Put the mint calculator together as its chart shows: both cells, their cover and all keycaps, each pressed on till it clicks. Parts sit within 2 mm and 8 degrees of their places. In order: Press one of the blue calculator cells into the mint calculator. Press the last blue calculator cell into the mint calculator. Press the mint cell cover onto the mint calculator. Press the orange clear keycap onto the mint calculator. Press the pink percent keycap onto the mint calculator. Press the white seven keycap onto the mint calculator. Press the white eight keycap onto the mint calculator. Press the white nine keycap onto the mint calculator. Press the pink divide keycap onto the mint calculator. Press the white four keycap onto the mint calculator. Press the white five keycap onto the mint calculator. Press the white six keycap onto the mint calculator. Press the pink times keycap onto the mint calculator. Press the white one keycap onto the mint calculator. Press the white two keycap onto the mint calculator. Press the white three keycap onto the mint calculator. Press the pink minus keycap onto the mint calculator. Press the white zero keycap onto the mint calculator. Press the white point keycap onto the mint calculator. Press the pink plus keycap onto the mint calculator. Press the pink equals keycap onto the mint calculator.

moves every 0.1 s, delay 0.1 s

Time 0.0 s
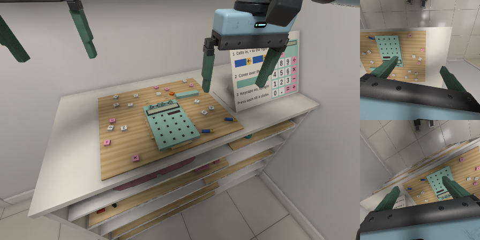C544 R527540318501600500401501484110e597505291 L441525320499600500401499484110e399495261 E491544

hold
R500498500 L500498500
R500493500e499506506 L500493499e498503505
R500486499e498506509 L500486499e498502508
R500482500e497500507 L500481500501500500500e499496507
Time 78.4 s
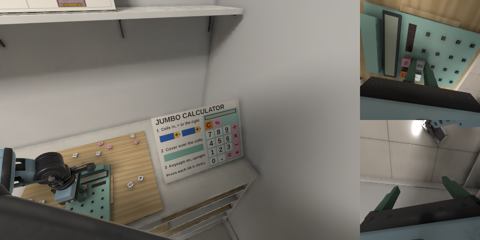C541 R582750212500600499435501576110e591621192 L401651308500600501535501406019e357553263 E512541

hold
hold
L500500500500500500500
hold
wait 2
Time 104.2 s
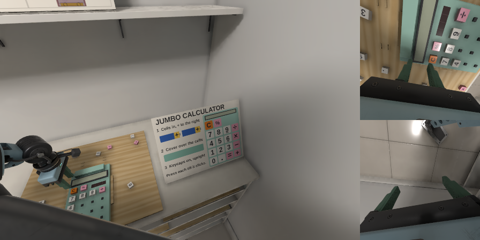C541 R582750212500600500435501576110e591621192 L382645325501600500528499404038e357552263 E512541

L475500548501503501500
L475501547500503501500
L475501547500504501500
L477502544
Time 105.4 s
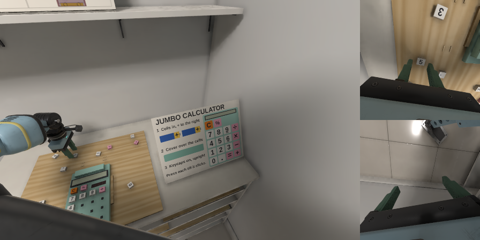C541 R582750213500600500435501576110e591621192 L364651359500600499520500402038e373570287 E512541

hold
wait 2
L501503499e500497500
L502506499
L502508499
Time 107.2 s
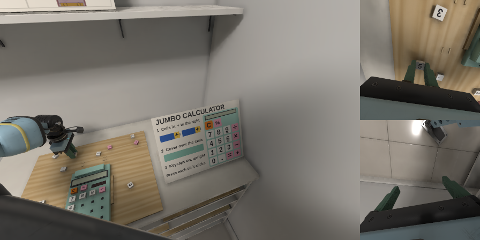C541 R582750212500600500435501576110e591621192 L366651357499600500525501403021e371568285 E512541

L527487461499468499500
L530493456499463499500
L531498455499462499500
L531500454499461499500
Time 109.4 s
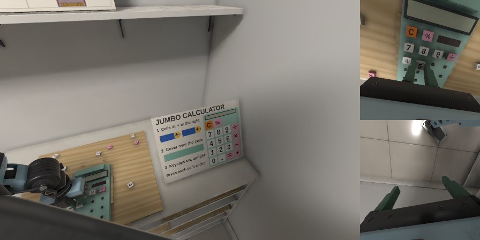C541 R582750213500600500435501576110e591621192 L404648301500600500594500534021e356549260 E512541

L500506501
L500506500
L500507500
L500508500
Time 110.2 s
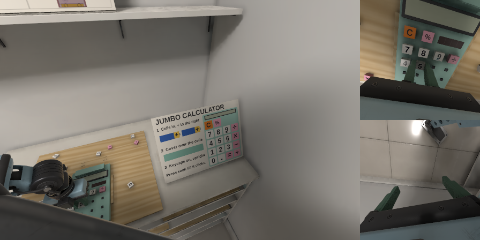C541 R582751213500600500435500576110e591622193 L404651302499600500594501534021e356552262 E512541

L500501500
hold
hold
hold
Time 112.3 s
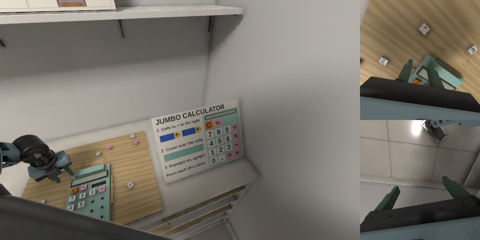C541 R582750213500600500435501576110e591621192 L374645327492599508572500570038e357550262 E512541

L457500538503483504500
L457500538503482504500e511517524
L458501538502483504500
L459501537502484503500
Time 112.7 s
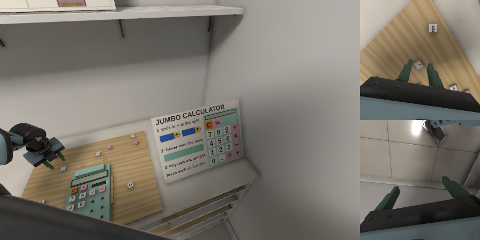C541 R582750213500600500435501576110e591622193 L354645346484598509548500588038e362559273 E512541

L466506530501487502500
L474507524501490501500
L484509514500494501500
L492509507500497501500
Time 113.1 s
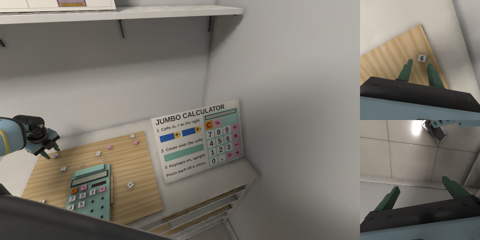C541 R582750213500600500435501576110e591622193 L341647357481598507532500595038e369566283 E512541

L498507503500499501500
L500505501
hold
hold
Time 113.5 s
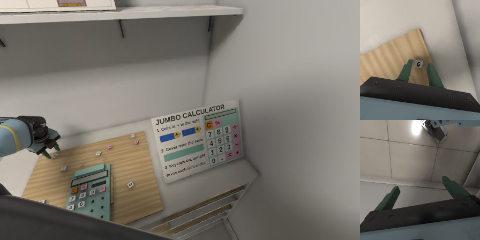C541 R582750213500600500435501576110e591622193 L339650359480598506530500596038e372569287 E512541

hold
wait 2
L501503498
L502506497
L501509498
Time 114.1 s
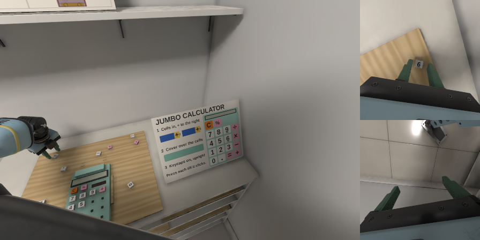C541 R582750213500600500435501576110e591622193 L340651358480598506530500595038e372570286 E512541

L501510500
L501508500
L500504500500500500462
hold
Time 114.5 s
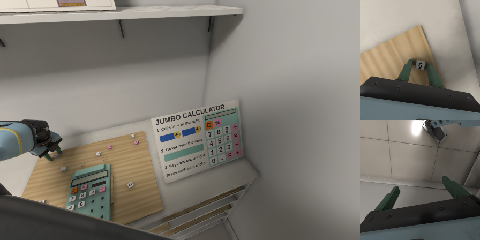C541 R582750213500600500435501576110e591622193 L340655358480598506530500596038e373571287 E512541

hold
L500500500
hold
L500495500
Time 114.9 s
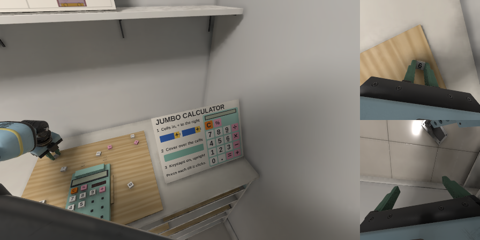C541 R582750213500600500435501576110e591622193 L340655358480598506530500596021e373571287 E512541

L502489499
L509482494500503500500
L518479487500507500500
L528482478500510500500
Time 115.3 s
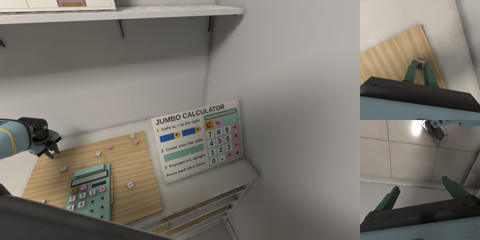C541 R582750213500600500435501576110e591622192 L342649356480598507533500595021e370568284 E512541

L536488473500512499500
L541494469499515499500
L546498466499517499500
L549500464499517499500
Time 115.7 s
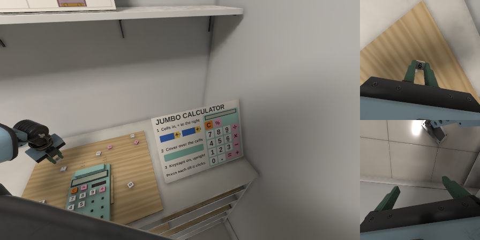C541 R582750213500600500435501576110e591622193 L361645343482598511553500585021e359556268 E512541

L549500464500517499500
L549501463500518500500
L549501463500518500500
L549501464499518499500
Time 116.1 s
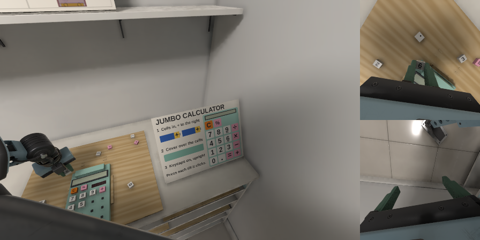C541 R582750213500600500435501576110e591622193 L381645327485598516573500568021e357550262 E512541

L549500464499518499500
L548500464499517500500
L547501465500517500500
L541502470500515499500
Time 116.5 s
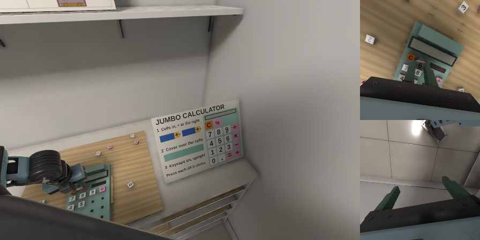C541 R582750213500600500435501576110e591622193 L400645314489598518587500550021e356550261 E512541

L533503475500512499500
L522505483499508500500
L512507491499504500500
L505507497500502500500
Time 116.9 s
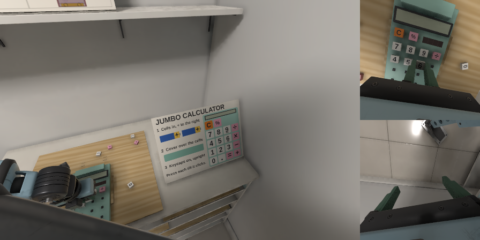C541 R582750213500600500435501576110e591622193 L412647304493598519594500535021e357554263 E512541

L501505499
hold
L500501500
hold
hold
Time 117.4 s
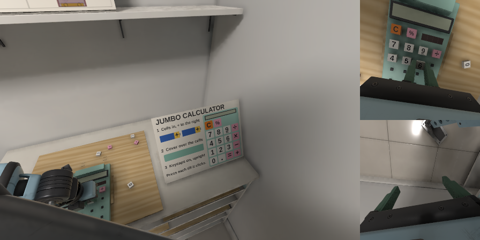C541 R582750213500600500435501576110e591622193 L413648304493598520594500534021e357555263 E512541

hold
L500502501
L500504501
L500505501
L500506501
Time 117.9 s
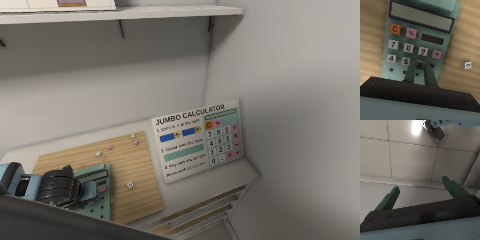C541 R582750213500600500435501576110e591622193 L413649304493598520594500534021e358556263 E512541

L500507500
L500508500
L500509500
L500511500
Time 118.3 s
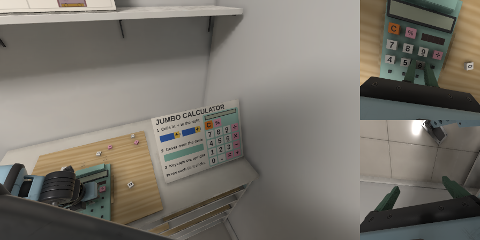C541 R582751213500600500435500576110e591622193 L413651305492598520594500534021e358557264 E512541

L499507500
L500502500
hold
L500501500
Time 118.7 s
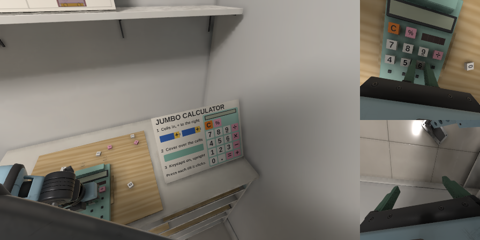C541 R582750213500600500435501576110e591622193 L413651304492598520594500534021e358557264 E512541

hold
hold
L500501500500500500510
L500501500500500500505
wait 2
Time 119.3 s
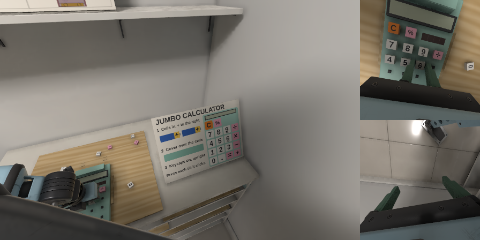C541 R582750213500600500435501576110e591622193 L413651304492598520594500534027e358557264 E512541

L500498500
L500494500
L497491497500504500500
L492491492499511500500
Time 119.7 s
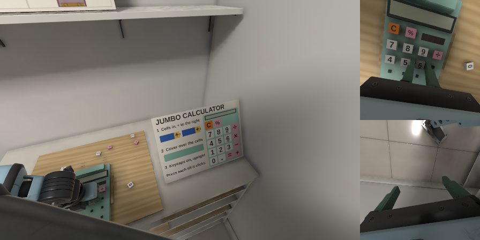C541 R582750213500600500435501576110e591622193 L413650304493598520594500534026e357555263 E512541

L486493486497519500512
L477496477495528500500
L471499472494534501500e494468473
L470500471495537501500e497470476
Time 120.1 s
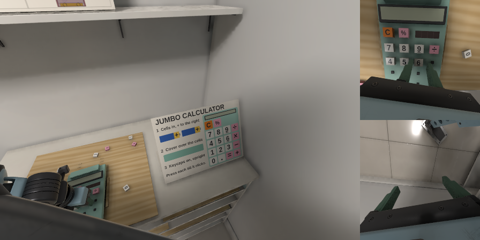C541 R582750213500600500435500576110e591622192 L406647297500599516600500501038e355544254 E512541

L473500473495538501500e499472482
L473500473495538502500e501474487
L473501473495538503500
L473500472495538504500
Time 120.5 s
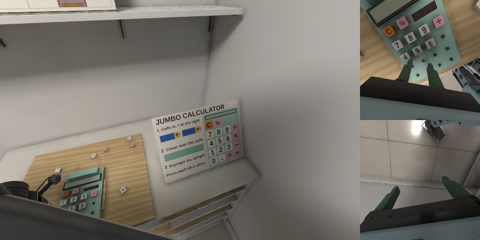C541 R582750213500600500435500576110e591622193 L396647287504600508589500454038e355535249 E512541

L473499473497538504500
L474500474498537504500
L477502476498533503500
L481504481499527501500
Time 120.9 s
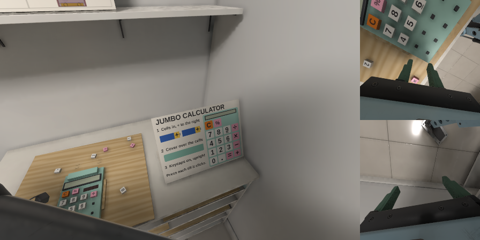C541 R582750213500600500435501576110e591622192 L384647275501600501551500414038e356525247 E512541

L487506487500519500500
L493507492500510500500
L497506496500504500500
L499505499
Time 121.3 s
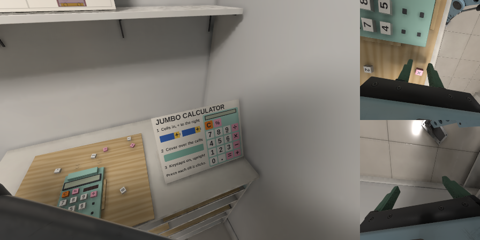C541 R582750213500600500435501576110e591621192 L378650269500600500523500403038e357524248 E512541

hold
hold
hold
hold
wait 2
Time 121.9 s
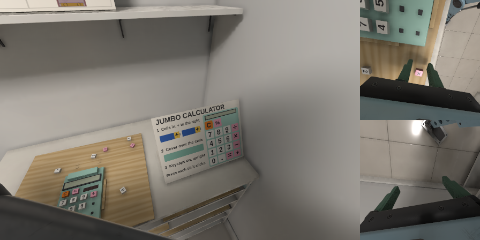C541 R582750213500600500435501576110e591621192 L378651269500600500523500403038e357524249 E512541

L499499500
L497498499
L488497495500502500500
L480498492500503500500
L480500493500503501500
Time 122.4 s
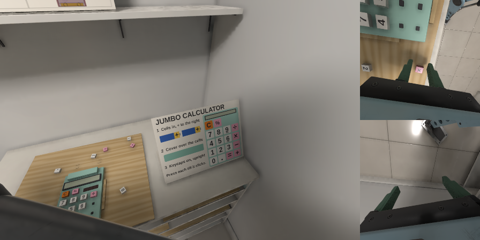C541 R582750213500600500435501576110e591621192 L374650267500600500521500402038e357523249 E512541

L486503495500502500500
L494503497
L498502499
hold
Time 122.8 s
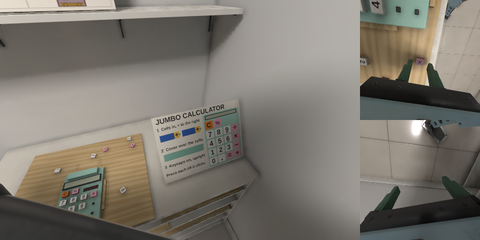C541 R582750213500600500435501576110e591621192 L370651265500600500519500402038e358521249 E512541

hold
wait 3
L501504500
L502508500
L501509500
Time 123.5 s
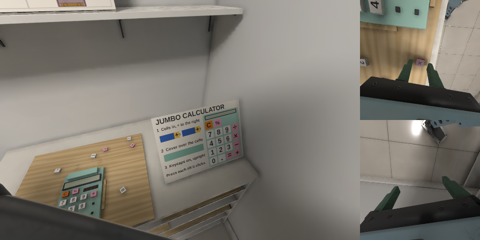C541 R582750213500600500435501576110e591621192 L370652265500600500519500402038e357523249 E512541

L500509500
L500507500
L499504500500500501462
hold
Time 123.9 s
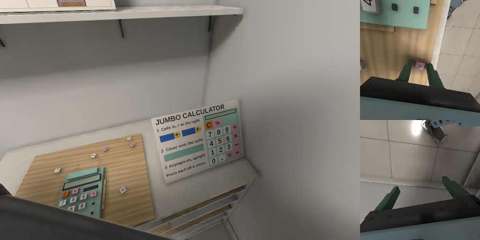C541 R582750213500600500435501576110e591621192 L370655265500600500519500402038e357526250 E512541

hold
L501500500
L501499500
L501495500
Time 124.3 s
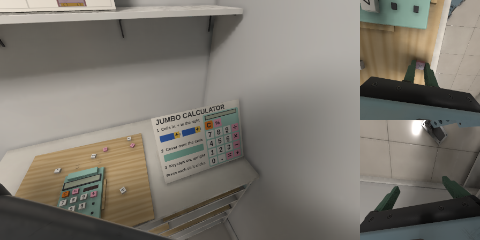C541 R582750213500600500435501576110e591621192 L370655265500600500519500402021e356526249 E512541

L502489502500502500500
L509484508500508500500
L518481515500514500500
L530485524500524500500
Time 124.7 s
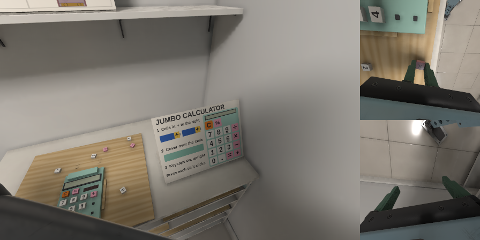C541 R582750213500600500435501576110e591622193 L373650268500600500511500401021e358522250 E512541

L540491532500532500500
L546497537500536500500
L547499539501537500500
L547500538501537499500
